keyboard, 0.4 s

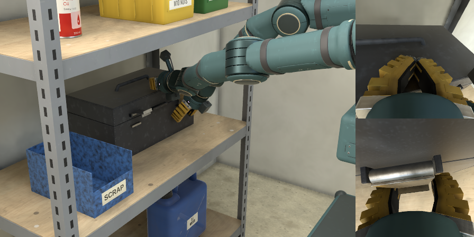R 16 592 1516, -46 81 35, 61 0 79, 49. L -70 466 1477, -52 26 81, 84 0 54, 0. Camera 1187, 0 37 93, 100 0 0

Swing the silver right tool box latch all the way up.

R> a1 r6 x1
